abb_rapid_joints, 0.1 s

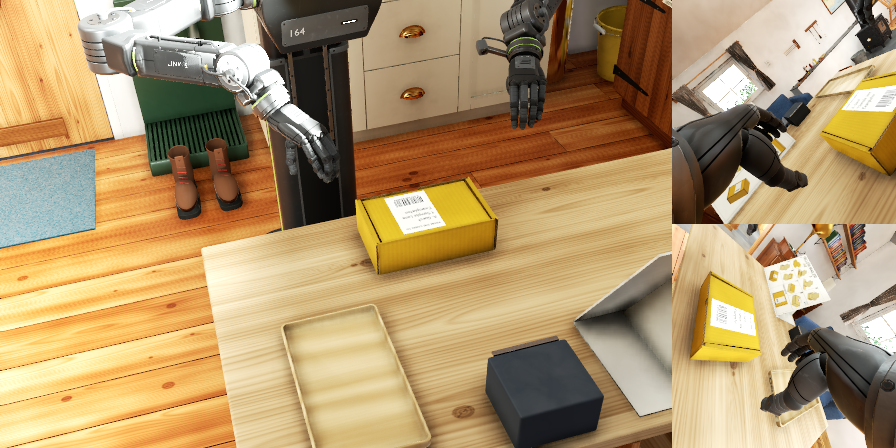R joints 94 54 -91 102 81 -47 4, 589 -173 189, 21 -2 -98, 69 71 13, 62, tips 12 2 104, 18 76 105, 3 76 105, -11 77 102, -23 76 91. L joints 81 69 -86 115 49 -30 41, 576 210 179, 40 -20 -89, -80 41 -45, 61, tips 13 -2 104, 17 -76 105, 4 -76 105, -11 -77 102, -23 -77 91. Torso joints 670. Base. Camera 1609 -421 896, -76 21 -62, 32 95 -7
T_ROB_R: MoveAbsJ [94.0,54.2,-91.3,101.5,80.9,-47.0,3.6], vmax, fine, tool0;
T_ROB_R: g_MoveTo 61.6;
T_ROB_R: Set_thumb [12.2,2.2,104.3];
T_ROB_R: Set_index [17.9,76.4,105.4];
T_ROB_R: Set_middle [3.3,76.4,105.2];
T_ROB_R: Set_ring [-10.9,77.1,102.1];
T_ROB_R: Set_little [-22.7,76.2,91.3];
T_ROB_L: MoveAbsJ [81.4,68.5,-86.3,114.5,49.2,-30.0,40.8], vmax, fine, tool0;
T_ROB_L: g_MoveTo 61.5;
T_ROB_L: Set_thumb [12.7,-2.2,104.3];
T_ROB_L: Set_index [17.4,-76.3,105.2];
T_ROB_L: Set_middle [3.5,-76.3,105.2];
T_ROB_L: Set_ring [-10.5,-76.7,102.1];
T_ROB_L: Set_little [-22.7,-77.1,90.9];
Set_torso [670.2];
Set_base [0.0,0.0,0.0];

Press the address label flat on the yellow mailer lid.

Stop;
